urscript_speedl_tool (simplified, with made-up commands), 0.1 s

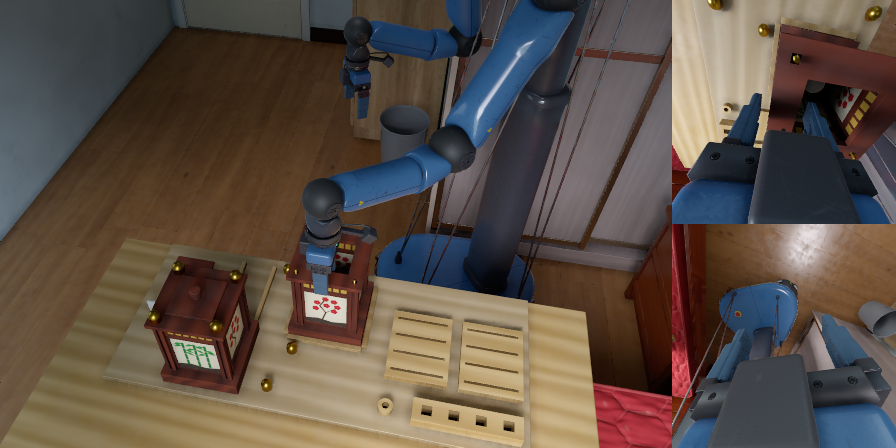R 55 980 1409, 0 100 0, -32 0 95, 94. L -25 954 759, 0 100 0, 21 0 98, 56. Base. Camera 1940, 0 72 69, 100 0 0

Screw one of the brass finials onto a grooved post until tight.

right: speedl(in_tool([0.000, 0.000, 0.000, 0.00, 0.00, 0.00]), a=5)
right: rq_move(0)
left: speedl(in_tool([-0.004, 0.002, -0.027, 0.00, 0.00, 0.00]), a=5)
left: rq_move(103)
set_base([0.000, 0.000, 0.00])
